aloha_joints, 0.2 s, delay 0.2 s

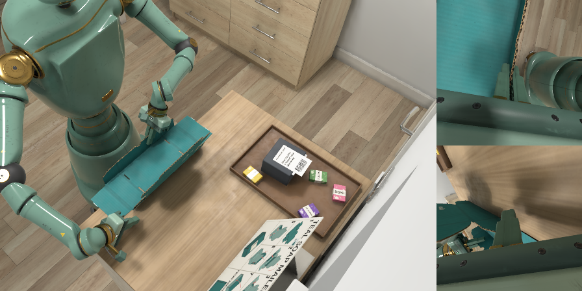R joints 62 52 -67 58 -74 84 -32, 548 -320 828, 10 78 -61, -8 -61 -79, 0. L joints 54 18 -66 108 -148 94 129, 391 -53 842, -4 -49 -87, -99 12 -2, 3. Torso joints 290. Base. Camera 1040 -605 2061, -29 46 -84, 83 56 2
[0.942, 0.319, -1.157, 1.880, -2.585, 1.639, 2.256, 0.02, 1.085, 0.914, -1.167, 1.020, -1.297, 1.470, -0.557, 0.00, 0.290, 0.000, 0.000, 0.000]

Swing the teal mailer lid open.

[0.936, 0.346, -1.166, 1.908, -2.594, 1.603, 2.206, 0.00, 1.084, 0.917, -1.165, 1.026, -1.296, 1.465, -0.556, 0.00, 0.290, 0.000, 0.000, 0.000]
